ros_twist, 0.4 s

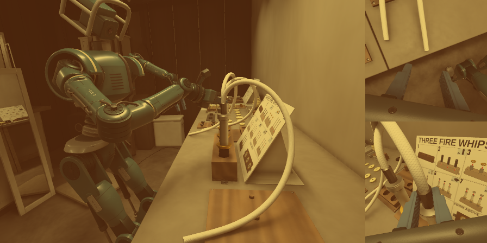R 551 8 257, 67 65 -36, 70 -72 -1, 22. L 292 423 163, 29 -19 -94, -54 -84 1, 48. Base. Camera 562 -882 388, -20 95 -23, 98 19 -7

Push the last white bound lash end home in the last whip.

right_twist: {linear: {x: -0.001, y: 0.000, z: -0.010}, angular: {x: 0.00, y: 0.00, z: 0.00}}
right_gripper: {position: 0.000}
left_twist: {linear: {x: 0.000, y: 0.000, z: 0.000}, angular: {x: 0.00, y: 0.00, z: 0.00}}
left_gripper: {position: 0.048}
cmd_vel: {linear: {x: 0.000, y: 0.000}, angular: {z: 0.000}}
